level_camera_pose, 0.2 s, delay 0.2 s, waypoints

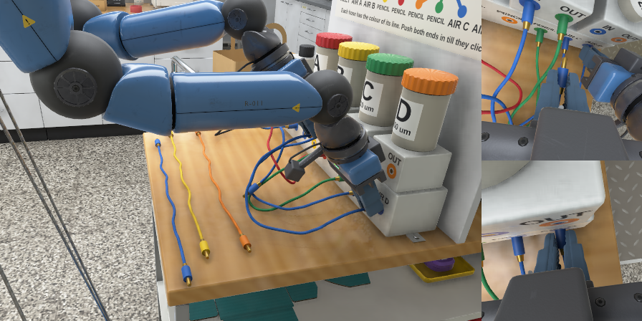R 236 364 571, 49 86 14, 27 0 -96, 11. L 142 265 652, 59 79 -16, 25 -37 -90, 11. Base. Camera 415, 2 46 89, 100 -5 0
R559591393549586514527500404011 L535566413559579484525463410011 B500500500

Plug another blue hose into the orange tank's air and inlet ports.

R559590393551585514527500404017 L535566413560579484525463411000
